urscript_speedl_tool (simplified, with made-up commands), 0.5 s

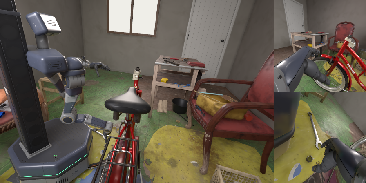R -221 888 975, 0 100 -1, -30 1 95, 52, tips 15 2 125, 15 94 125, 6 44 75, -10 40 66, -22 39 60. L -274 334 1186, 68 64 -35, -69 40 -61, 96, tips 15 12 123, 21 -106 124, 4 -106 125, -13 -107 122, -28 -104 102. Camera 989, 3 39 92, 100 -8 0

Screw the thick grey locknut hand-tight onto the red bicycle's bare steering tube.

right: speedl(in_tool([0.003, 0.001, 0.111, -0.01, -0.01, -0.06]), a=5)
right: rq_move(173)
right: set_thumb([0.001, 0.033, -0.001])
right: set_index([0.002, -0.034, -0.001])
right: set_middle([0.000, -0.001, -0.003])
right: set_ring([0.000, 0.000, -0.002])
right: set_little([0.001, 0.001, -0.002])
left: speedl(in_tool([0.000, 0.000, 0.000, 0.00, 0.00, 0.00]), a=5)
left: rq_move(0)
left: set_thumb([0.000, 0.000, 0.000])
left: set_index([0.000, 0.000, 0.000])
left: set_middle([0.000, 0.000, 0.000])
left: set_ring([0.000, 0.000, 0.000])
left: set_little([0.000, 0.000, 0.000])
